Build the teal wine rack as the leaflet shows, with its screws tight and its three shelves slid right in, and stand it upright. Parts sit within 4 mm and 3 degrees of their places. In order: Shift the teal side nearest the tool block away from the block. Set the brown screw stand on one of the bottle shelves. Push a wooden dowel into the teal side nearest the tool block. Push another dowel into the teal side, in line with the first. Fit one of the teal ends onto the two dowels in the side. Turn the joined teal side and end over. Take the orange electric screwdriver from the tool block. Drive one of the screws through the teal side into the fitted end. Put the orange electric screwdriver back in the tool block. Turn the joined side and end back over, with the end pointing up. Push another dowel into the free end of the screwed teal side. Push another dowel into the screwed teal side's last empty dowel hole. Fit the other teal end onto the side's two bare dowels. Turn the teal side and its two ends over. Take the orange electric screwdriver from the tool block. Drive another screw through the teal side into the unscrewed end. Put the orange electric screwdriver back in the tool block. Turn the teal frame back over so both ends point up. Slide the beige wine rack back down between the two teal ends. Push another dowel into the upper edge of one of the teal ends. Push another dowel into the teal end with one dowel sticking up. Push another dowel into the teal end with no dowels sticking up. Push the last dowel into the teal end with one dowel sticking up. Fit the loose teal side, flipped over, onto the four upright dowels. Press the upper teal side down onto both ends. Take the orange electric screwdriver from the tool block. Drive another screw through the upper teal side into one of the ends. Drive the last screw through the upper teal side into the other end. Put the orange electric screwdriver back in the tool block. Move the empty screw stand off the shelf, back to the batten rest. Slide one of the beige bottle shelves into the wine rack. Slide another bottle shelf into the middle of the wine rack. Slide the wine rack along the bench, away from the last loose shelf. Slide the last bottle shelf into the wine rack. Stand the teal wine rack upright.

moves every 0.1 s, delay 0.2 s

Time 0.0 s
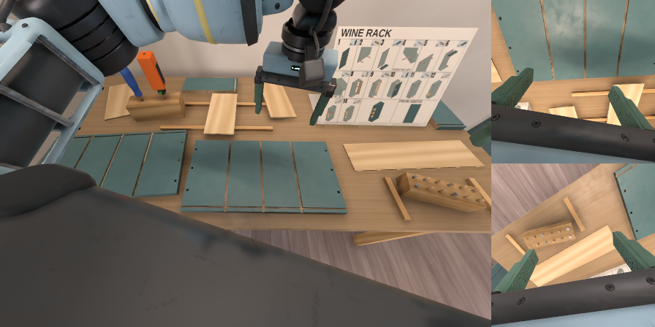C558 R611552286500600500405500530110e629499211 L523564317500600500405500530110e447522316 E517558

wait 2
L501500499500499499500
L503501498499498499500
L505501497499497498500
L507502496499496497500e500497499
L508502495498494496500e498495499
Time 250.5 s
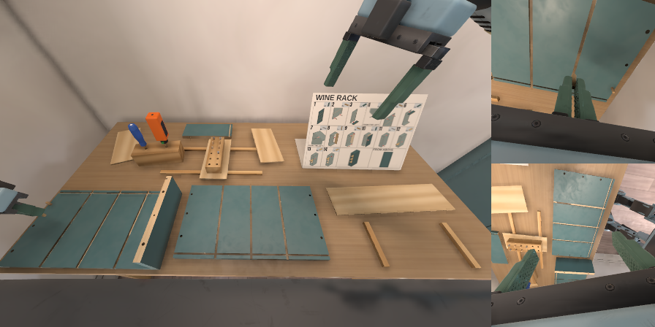C550 R549538316483598494535500406108e611526283 L353610292501598518400500501006e356531209 E500550

L454501473
L458505476
L464513480
L477527486
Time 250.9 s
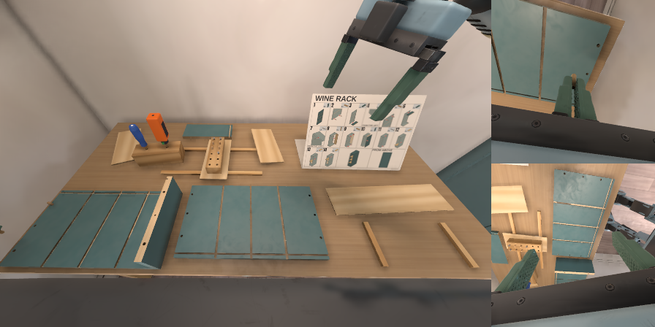C550 R549538317483598494535500406108e611526283 L334611281501598518400501501006e357528204 E500550

L489537494
L496534498
L499523499
L501511500
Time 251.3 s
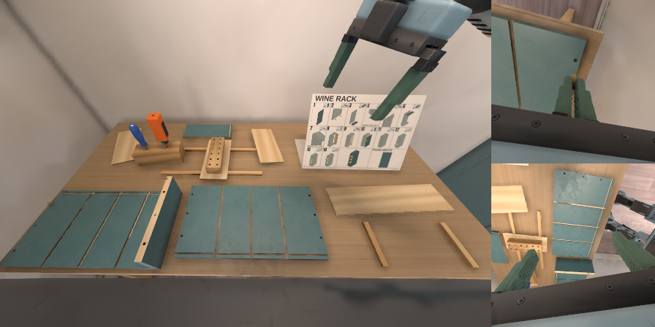C550 R549538317483598494535500406108e611526283 L327624277501598518400500501006e356532207 E500550

hold
L500501500
hold
hold
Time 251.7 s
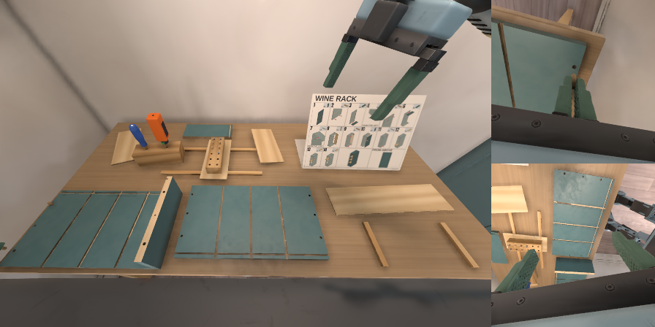C550 R549538317483598494535500406108e611526283 L327627277500598518400500501006e356533208 E500550

L500505498
L500509497
L500511498
L500510500
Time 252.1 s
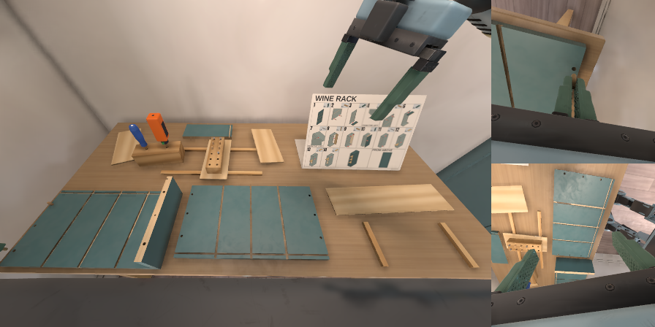C550 R549538317483598494535500406108e611526283 L327629276500598518400500501006e355533208 E500550

L499509502
L499508503
L500508502
L500509501
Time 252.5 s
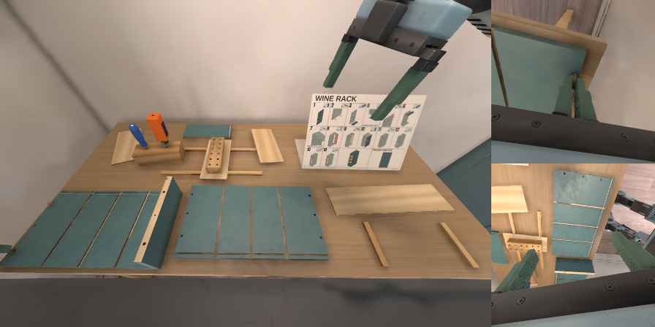C550 R549538317483598494535500406108e611526283 L327633277501598518400500501006e355535210 E500550

L499512501
L499517500
L499518500
L499518500
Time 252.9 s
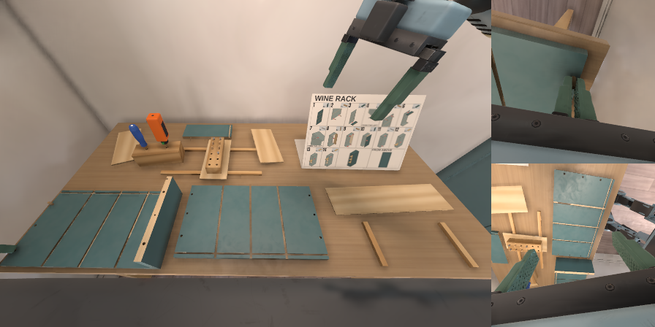C550 R548538317483598494535500406108e610526284 L327636277500598518400500500006e354537212 E500550

L499518499
hold
hold
L499514499
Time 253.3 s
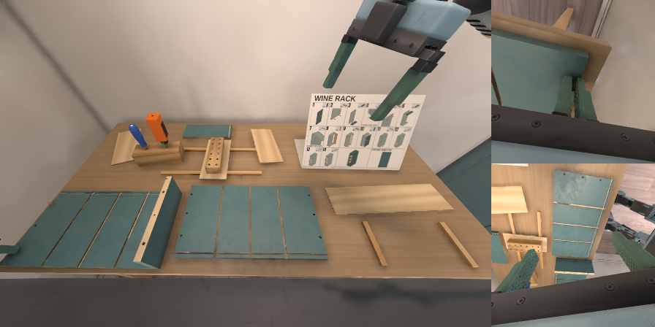C550 R548539317483598494535500406108e610526284 L326637277500598519400500500006e354537212 E500550

L499513499
L499506499
L499500499
L499498499
hold
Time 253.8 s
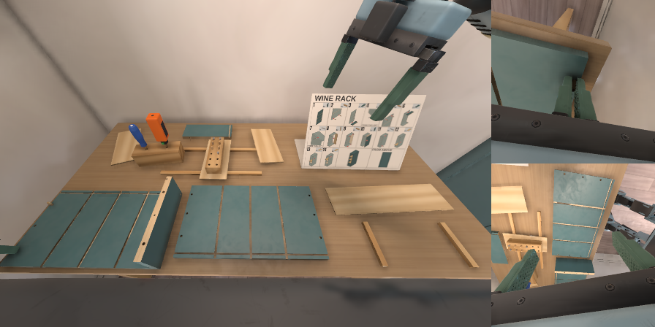C550 R549538317483598494535500406108e611526283 L327637277501598518400500501006e355537212 E500550

hold
hold
L500500500
hold
hold
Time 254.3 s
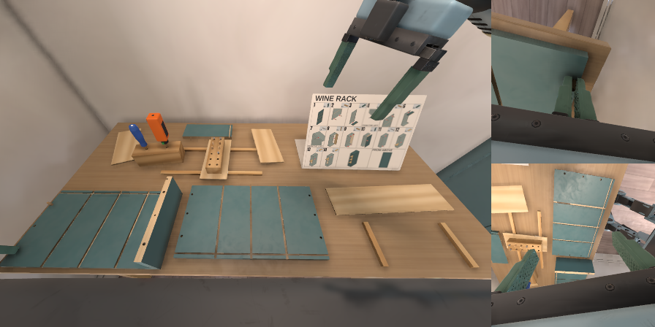C550 R549538317483598494535500406108e611526283 L327637277501598518400500501006e355537212 E500550

hold
L500500500500500500514
L500499500
L499498499
hold
L500500500
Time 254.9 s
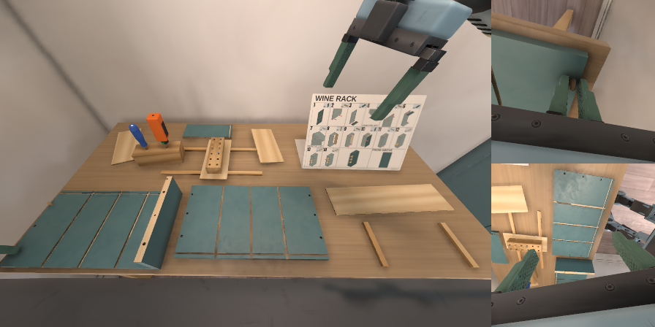C550 R549538317483598494535500406108e611526283 L327637277500598518400500501020e355536212 E500550

hold
L500500500
L500497500
L500493500
L500487500
